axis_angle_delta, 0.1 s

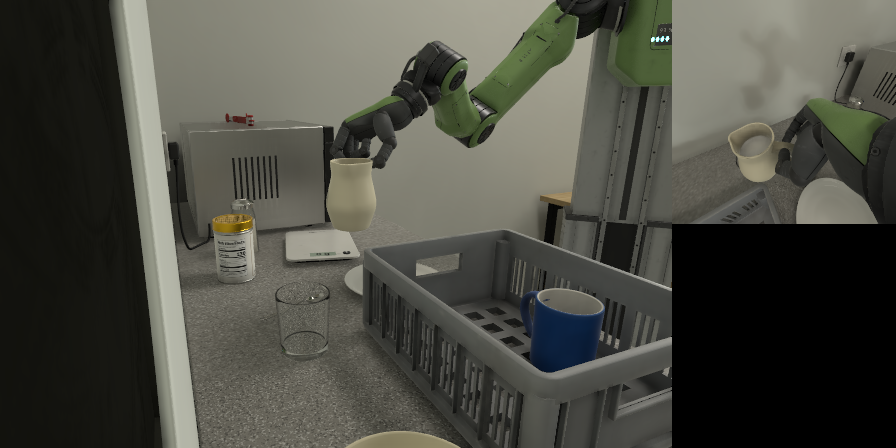R 608 -483 251, 56 4 -83, 2 -100 -3, 1, tips 16 34 107, 19 56 109, 7 45 63, -9 31 89. Camera 1246 -238 362, -88 -39 -27, -40 92 -1

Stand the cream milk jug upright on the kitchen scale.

position: -3.4 -4.4 0.3; rotation: -0.01 -0.02 -1.00 9.9; gripper: 0.0; thumb: 0.3 1.1 -0.6; index: 0.2 -1.1 -0.7; middle: 0.0 0.0 0.0; ring: 0.0 0.3 0.4
